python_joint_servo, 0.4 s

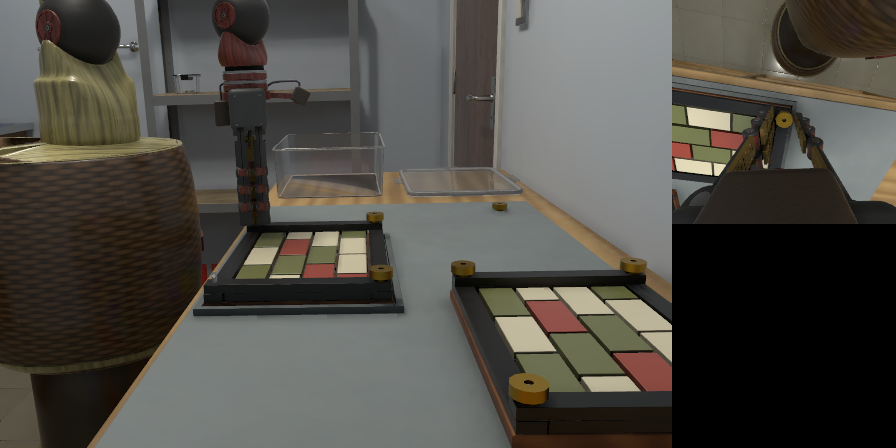R joints 42 -6 42 124 0 19 144, 270 -215 69, 0 0 -100, 11 99 0, 33. Torso joints 255. Camera 140 -1132 268, 26 93 -24, 96 -28 -3
arm.servo_j([0.735, -0.102, 0.741, 2.169, 0.007, 0.327, 2.514])
arm.gripper.move(0.033)
torso.move(0.255)

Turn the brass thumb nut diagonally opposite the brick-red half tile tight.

arm.servo_j([0.732, -0.106, 0.744, 2.168, -0.004, 0.327, 1.594])
